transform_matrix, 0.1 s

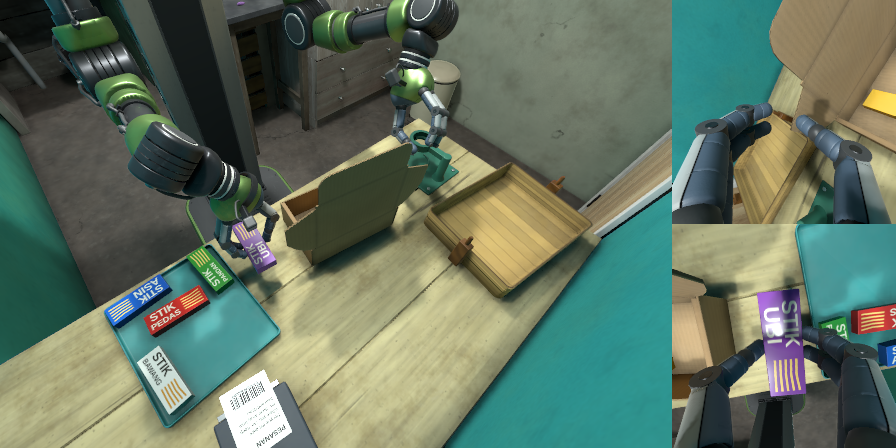R 585 -130 881, 20 -3 -98, -1 -100 2, 36, tips 0 -27 145, 12 26 147, -12 26 146. L 638 231 1008, 81 -32 -49, -58 -38 -71, 26, tips 0 22 146, 12 -21 146, -12 -21 146. Base. Camera 926 -194 1413, -45 35 -82, 56 82 5
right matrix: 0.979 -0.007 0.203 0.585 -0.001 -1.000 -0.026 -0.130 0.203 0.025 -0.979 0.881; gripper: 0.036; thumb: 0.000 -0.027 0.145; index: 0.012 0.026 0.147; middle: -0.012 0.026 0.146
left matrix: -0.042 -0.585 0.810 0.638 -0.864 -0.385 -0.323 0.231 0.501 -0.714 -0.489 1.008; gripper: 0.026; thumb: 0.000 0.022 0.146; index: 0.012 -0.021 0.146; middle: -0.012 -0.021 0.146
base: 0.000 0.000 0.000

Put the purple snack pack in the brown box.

right matrix: 0.970 -0.050 0.236 0.571 -0.045 -0.999 -0.030 -0.064 0.238 0.019 -0.971 0.891; gripper: 0.022; thumb: 0.000 -0.018 0.143; index: 0.012 0.018 0.145; middle: -0.012 0.020 0.145
left matrix: -0.043 -0.584 0.810 0.638 -0.864 -0.385 -0.324 0.232 0.501 -0.714 -0.489 1.008
